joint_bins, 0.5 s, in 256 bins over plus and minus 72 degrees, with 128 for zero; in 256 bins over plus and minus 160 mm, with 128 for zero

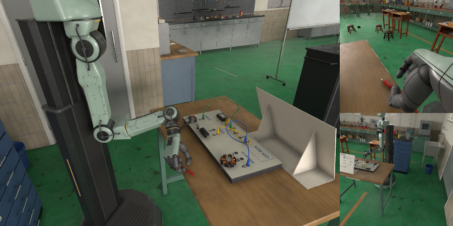R joints -28 -7 115 -49 -100 122, 492 12 22, 54 -6 -84, -10 -99 0, 11, tips 22 35 128, 23 78 130, 8 53 89, -13 48 79. Torso joints 680. Base. Camera 758 -650 700, -40 78 -48, 90 43 -5

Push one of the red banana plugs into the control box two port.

132 131 118 130 136 129 23 128 129 128 128 128 128 128 128 128 127 128 128 128 128 128 128
